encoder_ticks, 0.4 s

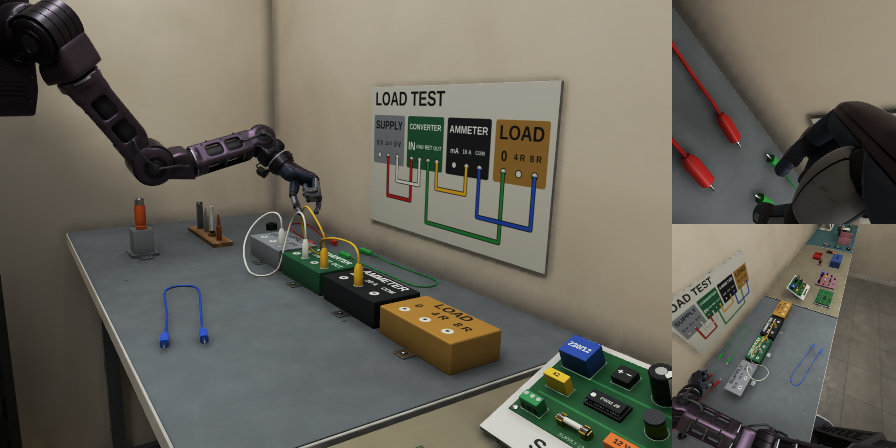R joints 31 9 37 74 -48 -73 6, 440 -516 89, -42 -30 -85, 57 -82 0, 14, tips 13 21 104, 13 58 105, 6 36 62, -8 34 56, -18 33 50. Torso joints 790. Base. Camera -749 -1009 337, 92 33 -21, 34 -94 0
2399,2150,2473,2891,1499,1222,2116,14,13,21,104,13,58,105,6,36,62,-8,34,56,-18,33,50,790,0,0,2048

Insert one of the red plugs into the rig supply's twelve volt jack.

2390,2166,2423,2802,1483,1263,2173,14,13,21,104,13,58,105,6,37,62,-8,34,56,-18,33,50,791,0,0,2048
